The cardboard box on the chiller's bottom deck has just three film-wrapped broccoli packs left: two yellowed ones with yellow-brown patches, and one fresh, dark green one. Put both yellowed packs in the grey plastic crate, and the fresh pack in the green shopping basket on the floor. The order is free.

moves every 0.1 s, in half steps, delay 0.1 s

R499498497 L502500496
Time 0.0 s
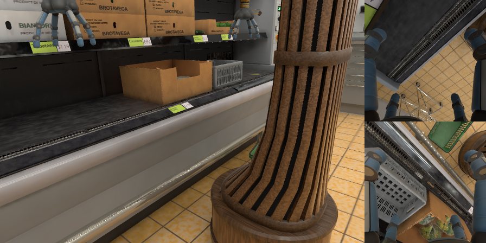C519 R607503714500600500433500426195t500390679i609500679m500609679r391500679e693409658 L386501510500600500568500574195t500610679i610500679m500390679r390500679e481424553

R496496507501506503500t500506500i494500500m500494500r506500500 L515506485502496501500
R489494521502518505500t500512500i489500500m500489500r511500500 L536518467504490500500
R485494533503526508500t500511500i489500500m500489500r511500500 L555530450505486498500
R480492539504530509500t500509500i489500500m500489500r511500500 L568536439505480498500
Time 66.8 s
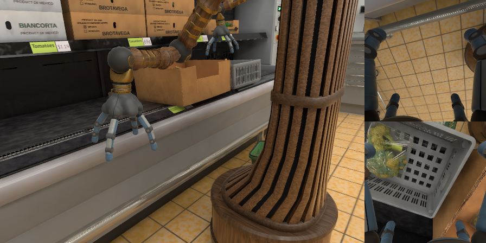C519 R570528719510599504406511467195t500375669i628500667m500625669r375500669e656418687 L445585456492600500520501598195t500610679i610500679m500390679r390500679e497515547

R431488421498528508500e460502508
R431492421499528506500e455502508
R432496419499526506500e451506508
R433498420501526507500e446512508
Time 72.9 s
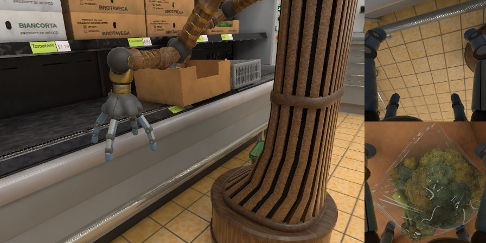C519 R476581656485598513424480562195t500377671i623500671m500623670r377500671e575462673 L444585455492600500520501598195t500610679i610500679m500390679r390500679e497515547

Rt500505503i494500504m500495504r505500504
Rt500505502i494501503m500495503r505500503
Rt500505502i493501503m500494503r505500503
Rt500503502i494500504m500493504r506500504
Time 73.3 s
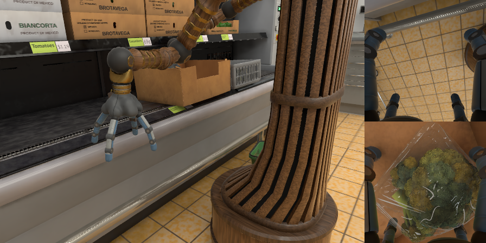C519 R476581655485598513424480562195t500383675i617500675m500617675r383500675e575462673 L444585455492600500520501598195t500610679i610500679m500390679r390500679e497515547

Ri501500500m500495503r505500503
Rt500502502m500495503r501500500
Rt500504502m500494501r500500499
Rt500504502m500494501
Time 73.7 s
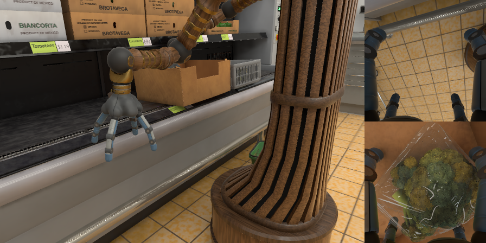C519 R476581656485598513424480562195t500386677i617500675m500611678r385500676e575462673 L444585455492600500520501598195t500610679i610500679m500390679r390500679e497515547

Rt500504501m500495500
Rt500503501m500495500
Rt500503500m500495500
Rt500502500m500495500
R500498500m500495500
Rt500501500m500495500
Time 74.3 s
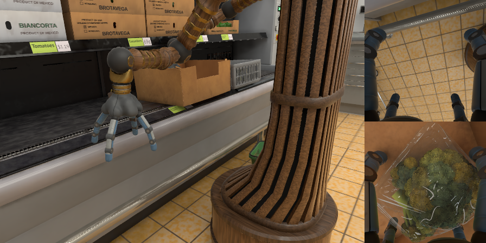C519 R476581656485598513424480562187t500393679i617500675m500600679r384500675e575462673 L444585455492600500520501598195t500610679i610500679m500390679r390500679e497515547

Rt500502500m500495500
R503498499t500504500m500495500
Rm500495500
Rt500503500m500495500
Rt500502500m500501500
Rt500502500m500501500
